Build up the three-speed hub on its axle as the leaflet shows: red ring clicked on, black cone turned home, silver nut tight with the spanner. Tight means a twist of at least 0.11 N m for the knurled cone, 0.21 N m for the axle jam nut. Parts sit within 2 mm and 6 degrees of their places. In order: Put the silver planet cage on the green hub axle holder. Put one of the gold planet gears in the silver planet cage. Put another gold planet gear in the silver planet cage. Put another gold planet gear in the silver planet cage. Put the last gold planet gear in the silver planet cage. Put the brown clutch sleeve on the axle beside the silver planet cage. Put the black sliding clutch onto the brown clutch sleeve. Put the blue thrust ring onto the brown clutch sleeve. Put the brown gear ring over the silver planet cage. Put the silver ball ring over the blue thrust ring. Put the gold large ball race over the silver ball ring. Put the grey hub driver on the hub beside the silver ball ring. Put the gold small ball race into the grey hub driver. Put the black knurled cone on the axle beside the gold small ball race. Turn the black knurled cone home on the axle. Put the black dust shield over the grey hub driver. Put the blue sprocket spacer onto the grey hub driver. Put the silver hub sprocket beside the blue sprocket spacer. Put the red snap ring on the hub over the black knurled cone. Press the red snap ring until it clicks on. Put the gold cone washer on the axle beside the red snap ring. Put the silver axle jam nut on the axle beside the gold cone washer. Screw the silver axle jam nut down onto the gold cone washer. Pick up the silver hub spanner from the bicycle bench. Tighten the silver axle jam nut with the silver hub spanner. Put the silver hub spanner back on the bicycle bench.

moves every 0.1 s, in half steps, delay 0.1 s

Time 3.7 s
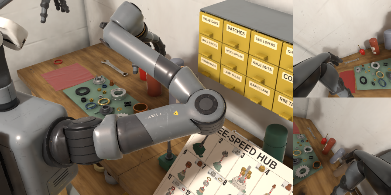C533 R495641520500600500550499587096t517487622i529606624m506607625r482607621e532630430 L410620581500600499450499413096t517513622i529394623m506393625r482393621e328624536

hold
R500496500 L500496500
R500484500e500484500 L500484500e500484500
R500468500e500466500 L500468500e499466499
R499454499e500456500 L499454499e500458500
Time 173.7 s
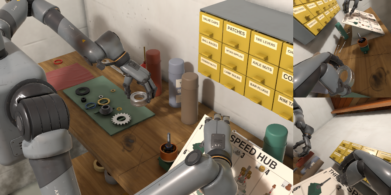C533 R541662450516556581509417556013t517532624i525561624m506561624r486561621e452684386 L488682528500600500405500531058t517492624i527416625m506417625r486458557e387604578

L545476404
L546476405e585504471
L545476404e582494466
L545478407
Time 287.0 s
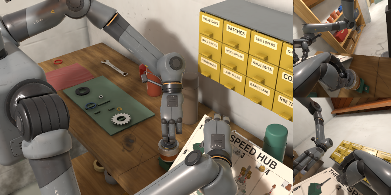C533 R541662450516556581509417556013t517532624i525561624m506561624r486561621e452684386 L510686479500600499501501600022t517472624i525434625m506433625r487459566e443592527

Lm500502499
hold
hold
L500502500500454500500e480480534
L500500500500408500500m500502499
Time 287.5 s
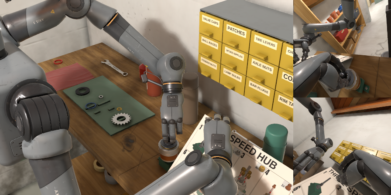C533 R541661450516556581509417555013t517532624i525561624m506561624r486561621e452684386 L510686479500600499501501600022t517472623i525434625m506434625r487460567e443592527

L497498500499390499500t500499500
L497498497499390499500m500500501
L497500497500390500500
L499500496500390500500
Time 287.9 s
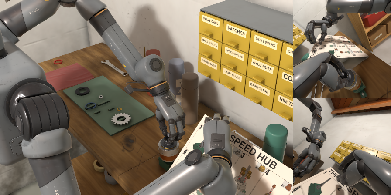C533 R540661451516556581509417556013t517532624i525561624m506561624r486561621e452684386 L511686479500600499432501574021t517472624i525434625m506435624r487460567e437583535

L500500497501390499500
L500500497501388499500
L500500497501388499500
L500500497500390500500
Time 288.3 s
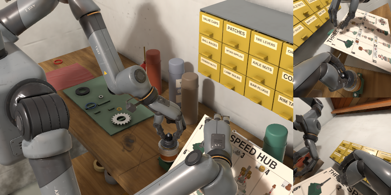C533 R541661450516556581509417556013t517532624i525561624m506561624r486561621e452684386 L511686479500600499400500499022t516472624i525434625m506435625r487460567e437579528

L501502499500390500500e532540448
L501502499503388500500e538574467
L500502500501388501500t501499500e540596474
L497502500501396501500m500500499e531600477
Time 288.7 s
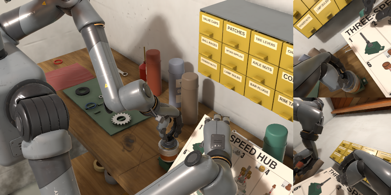C533 R541661450516556581509417555013t517532624i525561624m506561624r486561621e452684386 L511686478501600500433500426022t516472624i525434625m506435625r487460567e444587518

L496502499501436501500
L496502499
hold
Lt500497500i500503500
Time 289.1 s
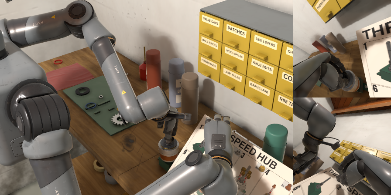C533 R541662450516556581509417556013t517532624i525561624m506561624r486561621e452684386 L511686478500600500476500403022t517472624i525434625m506434625r487460567e448600514

Lt500495500i500505500
hold
Lt499500500i500505500
hold
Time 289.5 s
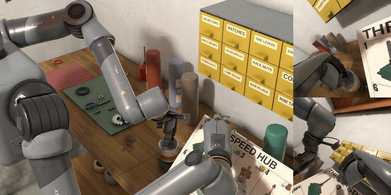C533 R541661450516556581509417556013t517532624i525561624m506561624r486561621e452684386 L511686478500600500476500403019t517470624i525437625m506433625r487460567e448600514

Lt500494498i500502499m500502499
Lt501490497i500504498m500504499r500500497
Lt501486497i500505498m500505499
L500500500500506500500t501488497r500500497
L500500500500544500500m500505498r500500497
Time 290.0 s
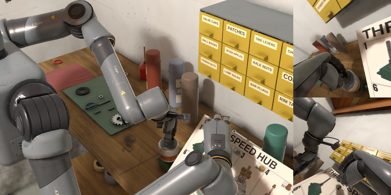C533 R541662450516556581509417555013t517532624i525561624m506561624r486561621e452684386 L511686478500600501475501403016t517469624i525438625m506434625r487460564e448600514

L499500501500588500500t501490497r500500497
L497500503500606500500m500506497r500500497
L496500504500608500500
L496500504500610500500t500489497m500505498r500500497e462474578
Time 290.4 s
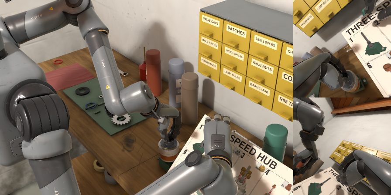C533 R541661450516556581509417555013t517532624i525561624m506561624r486561621e452684386 L511686478500600501423501436016t518469624i525439625m506434625r487460561e445595525

L499500504500612500500
L497502506501610501500e462488564
L499502507500608500500r500499498e469482540
L499502507499602501500
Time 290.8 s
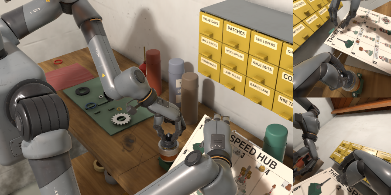C533 R541661450516556581509417555013t517532624i525561624m506561624r486561621e452684386 L510686478500600501401500514016t518468624i525439625m506434624r487460558e437590540

L500502506499594501500
L504502504500588500500r500498499
L507500504500588497500e525466412
L506498503500590497500e528516455
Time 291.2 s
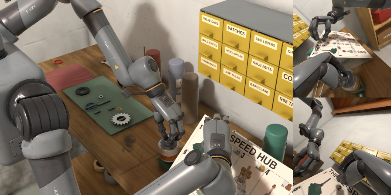C533 R540661450516556581509417556013t517532624i525561624m506561624r486561621e452685386 L510686478501600500434501575016t518469624i525439625m506434624r486458556e436580532

L504500504501596501500e531556489
L504502507501596501500e533578501
L504502507501562501500t499492498i500501500m500500501r500501502e524560501
L504502504501522501500t499500499i500498500m500498501r500503506e510526499
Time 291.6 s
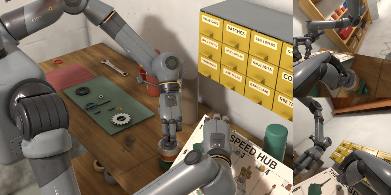C533 R541661451516556581509417556013t517532624i525561624m506561624r486561621e452684386 L510686479501600499497501600013t518467623i525439624m506437623r486457556e442588527

L504502501501504501500t498505500i500496500m500498501r500501506
Li500495500m500498501r500502507
Lt499504500r500500506
Li500496500r500501504
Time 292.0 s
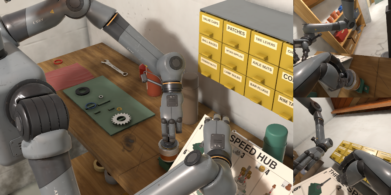C533 R540661450516556581509417556013t517532624i525561624m506561624r486561621e452684386 L510686479500600499501501600019t517471623i525436624m506435624r487459564e443592527

Lt500501500i500499500
L500502500
Li500501500m500498500
hold
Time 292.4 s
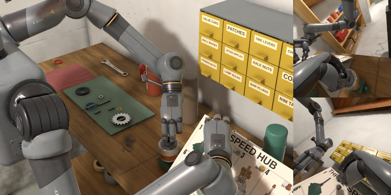C533 R541661450516556581509417555013t517532624i525561624m506561624r486561621e452684386 L510686479500600499501501600022t517473623i525434624m506436624r487460567e443592527

hold
Lm500498501
L499500499500492500500e497500511
L500502497500454500500
L500502497500412500500
L497500500500394500500m500498502
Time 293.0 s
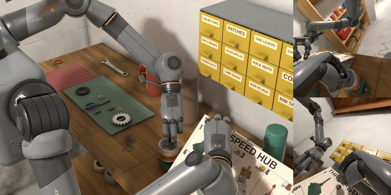C533 R541662450516556581509417555013t517532624i525561624m506561624r486561621e452684386 L511686479500600499486501599022t517473623i525434624m506435624r487460567e442590530

L497500500499392499500m500498502
L500502497501390499500
L500502497500390500500
L501504499500390500500
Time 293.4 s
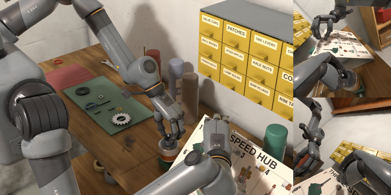C533 R540661450516556581509417556013t517532624i525561624m506561624r486561621e452684386 L510686478500600500419501558022t517473623i525434624m506434625r487460567e436581535

L500504500500388500500e518484436
L501500499501390499500m500501499e524492425
L501498499501390499500
L501500499501388501500e534540446
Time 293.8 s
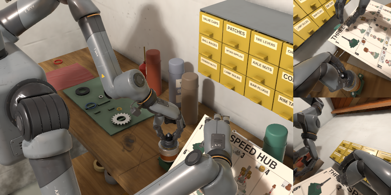C533 R541662450516556581509417556013t517532624i525561624m506561624r486561621e452684386 L511686478501600499402500479023t517473623i525434624m506433626r487460567e438579525

L500502497501388501500e538572467
L499502499501390501500e538594476
L499502501501398501500m500501499e531598477
L497502500501436501500e518568484
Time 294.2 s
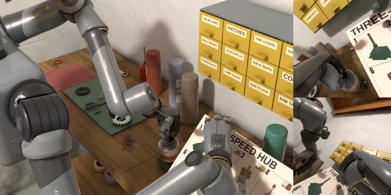C533 R541662450516556581509417556013t517532624i525561624m506561624r486561621e452685386 L511686478501600500450500413022t517473623i525434624m506433625r487460567e446592517

L497502497501478501500m500501500
Li500499500
L497500500t501495499i500501500m500503499r500500499
Lt501492498i500503499m500504498r500500497
